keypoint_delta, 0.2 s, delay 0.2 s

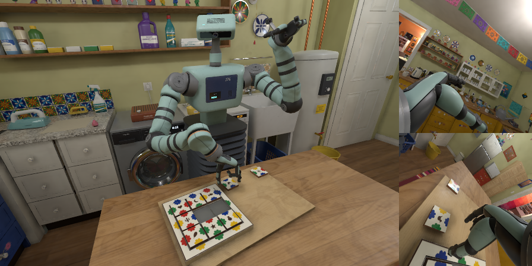R 85 417 525, 3 99 -13, 99 -1 10, 40, tips 13 3 105, 13 75 106, 5 36 62. L 255 -61 640, -74 10 -66, -61 30 73, 81, tips 13 10 103, 18 -89 104, 3 -89 105. Camera 487, -2 40 92, 100 5 0

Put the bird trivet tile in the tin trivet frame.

R508512524498502506494503552t500499500i500500500m500500500 L500500500
